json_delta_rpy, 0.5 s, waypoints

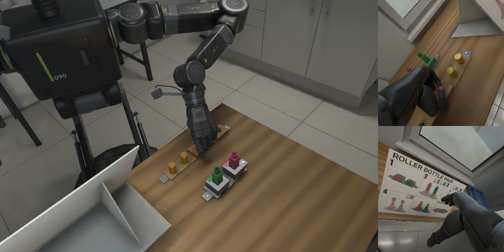R 453 -138 283, 0 0 -100, 100 0 0, 96, tips 15 -12 123, 21 106 124, 4 106 125, -13 107 122, -28 104 102. L 411 288 17, 0 0 -100, -99 11 0, 2, tips 18 -34 106, 19 -58 107, 7 -44 71, -10 -41 62, -21 -39 56. Base. Camera 944 115 641, -70 20 -69, 35 93 -9

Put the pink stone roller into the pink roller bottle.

{"right": {"position": {"x": -0.2, "y": 0.0, "z": 0.2}}, "left": {"position": {"x": 71.5, "y": 41.5, "z": 67.1}, "rotation": {"roll": 0.1, "pitch": 0.0, "yaw": 0.0}, "grip": 0.00, "thumb": {"thumb_x": -0.1, "thumb_y": -1.8, "thumb_z": -0.5}, "index": {"index_x": 0.2, "index_y": 2.9, "index_z": -1.0}, "middle": {"middle_x": 0.0, "middle_y": 0.0, "middle_z": -5.0}, "ring": {"ring_x": 0.1, "ring_y": -1.0, "ring_z": -4.1}, "little": {"little_x": 0.1, "little_y": -1.2, "little_z": -3.7}}, "base": {"forward": 0.1, "left": 0.0, "turn_left": 0.0}}
